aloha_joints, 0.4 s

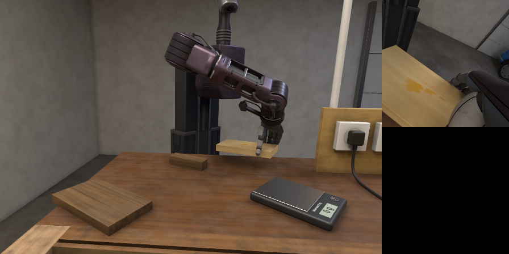R joints 93 55 -117 101 128 -62 -78, 382 -176 63, -16 -7 -99, -33 94 -1, 81, tips 12 -5 104, 17 93 101, 3 93 103, -11 92 101, -23 90 84. Torso joints 738. Camera 763 -811 271, -74 65 -20, 66 75 2
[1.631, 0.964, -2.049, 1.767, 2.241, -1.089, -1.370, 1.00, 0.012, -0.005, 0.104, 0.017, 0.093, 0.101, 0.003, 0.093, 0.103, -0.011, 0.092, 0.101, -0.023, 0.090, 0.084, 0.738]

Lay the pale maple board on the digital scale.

[1.611, 1.032, -2.020, 1.655, 2.292, -1.069, -1.313, 0.88, 0.010, 0.038, 0.100, 0.017, 0.074, 0.105, 0.005, 0.080, 0.104, -0.010, 0.084, 0.103, -0.023, 0.085, 0.087, 0.738]
